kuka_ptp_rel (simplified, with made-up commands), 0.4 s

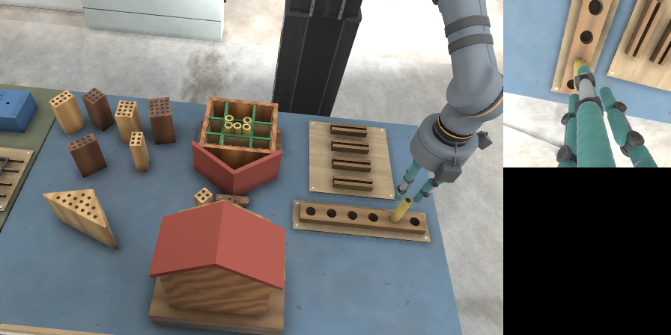R joints 0 -18 66 55 -19 69 29, 686 150 943, -1 0 -100, -51 -86 0, 32. Torso joints 872. Base. Camera 1177 -196 1666, -58 0 -81, -8 100 6

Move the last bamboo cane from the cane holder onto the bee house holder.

PTP_REL {A1 -1.80, A2 1.22, A3 1.68, A4 -3.67, A5 -0.86, A6 2.45, A7 -0.19}
